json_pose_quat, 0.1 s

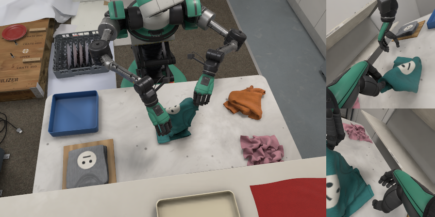R 765 -86 123, -1 -1 -100, 89 46 -1, 50, tips 15 15 124, 21 79 125, 4 79 125, -12 80 121, -28 82 109. L 684 92 143, 17 -12 -98, -81 55 -21, 0, tips 18 -42 123, 16 -58 126, 4 -53 124, -12 -49 122, -27 -51 109. Base. Camera 1276 -202 1093, -52 12 -85, 20 98 2
{"right": {"position": [0.765, -0.086, 0.123], "rotation": [0.000, -0.521, -0.853, 0.007], "gripper": 0.050, "thumb": [0.015, 0.015, 0.124], "index": [0.021, 0.079, 0.125], "middle": [0.004, 0.079, 0.125], "ring": [-0.012, 0.080, 0.121], "little": [-0.028, 0.082, 0.109]}, "left": {"position": [0.684, 0.092, 0.143], "rotation": [0.049, -0.466, 0.879, -0.092], "gripper": 0.000, "thumb": [0.018, -0.042, 0.123], "index": [0.016, -0.058, 0.126], "middle": [0.004, -0.053, 0.124], "ring": [-0.012, -0.049, 0.122], "little": [-0.027, -0.051, 0.109]}, "base": [0.000, 0.000, 0.000]}

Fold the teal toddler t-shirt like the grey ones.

{"right": {"position": [0.766, -0.061, 0.116], "rotation": [0.005, -0.484, -0.875, 0.012], "thumb": [0.015, 0.014, 0.124], "index": [0.021, 0.080, 0.125], "middle": [0.004, 0.080, 0.125]}, "left": {"position": [0.684, 0.092, 0.142], "thumb": [0.019, -0.068, 0.109], "index": [0.020, -0.037, 0.117], "middle": [0.004, -0.047, 0.121]}}
